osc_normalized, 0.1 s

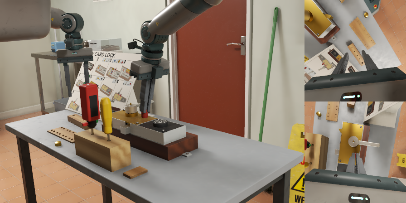R 522 93 115, -1 25 -97, 100 1 0, 5. L 445 388 143, 0 0 -100, -87 50 0, 54. Base. Camera -209 -780 417, 64 73 -24, 74 -67 -5

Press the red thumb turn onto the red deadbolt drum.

[0.000, -0.004, 0.010, 0.000, 0.000, 0.000, 1.00, 0.000, 0.000, 0.000, 0.000, 0.000, 0.000, 0.16, 0.000, 0.000, 0.000]
